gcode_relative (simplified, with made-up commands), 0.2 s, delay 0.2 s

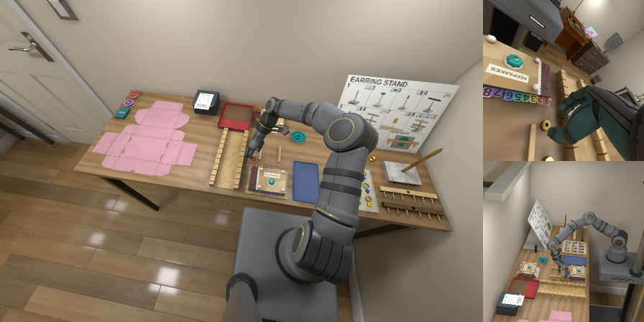R 431 180 55, 1 -1 -100, -79 62 -1, 36, tips 13 15 104, 18 64 105, 3 64 105. Base. Head 9 60. Camera 6 170 709, 50 8 -86, 16 -99 0

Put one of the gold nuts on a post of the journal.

G91 G1 X0.0 Y0.5 Z-1.9
